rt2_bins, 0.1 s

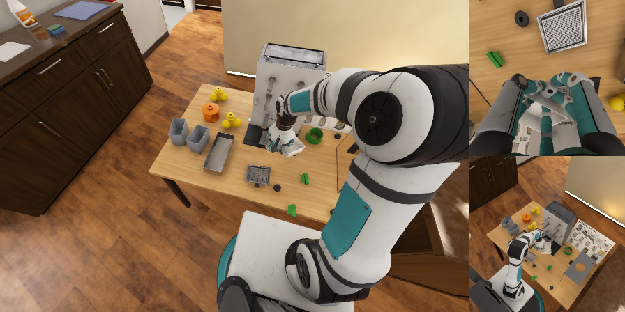R 499 144 163, 4 -5 -100, 90 44 2, 19, tips 0 -16 143, 25 -8 146, 10 13 143, -13 17 144, -21 -6 145. Base. Head 16 58. Camera 8 207 815, 51 14 -85, 28 -96 0

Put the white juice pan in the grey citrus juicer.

0 129 132 129 127 125 151 247 128 128 128 127 128 127 128 128 128 128 128 128 128 128 128 128 128 128 128 128
